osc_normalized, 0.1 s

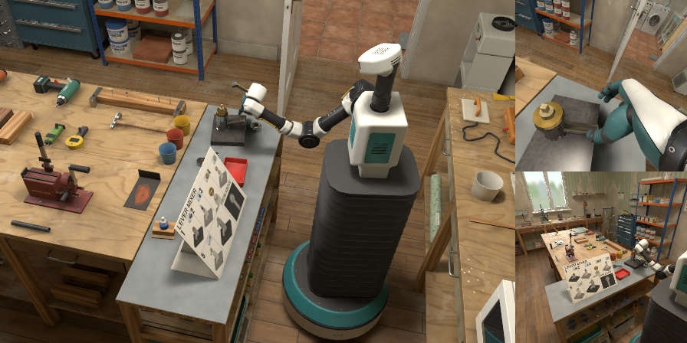R 521 -395 146, 38 -7 -92, -18 -98 0, 67, tips 15 7 125, 24 89 126, 6 88 125, -10 40 66, -21 39 59. Base. Camera 431 1444 1607, 0 -70 -72, -100 -3 2

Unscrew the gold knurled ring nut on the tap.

[0.097, 0.018, 0.045, 0.022, 0.095, -0.003, -0.35, 0.000, 0.026, -0.001, 0.000, -0.015, 0.000, 0.000, -0.013, 0.000, 0.000, 0.000, 0.000, 0.000, 0.000, 0.000, 0.000, 0.000, 0.000]
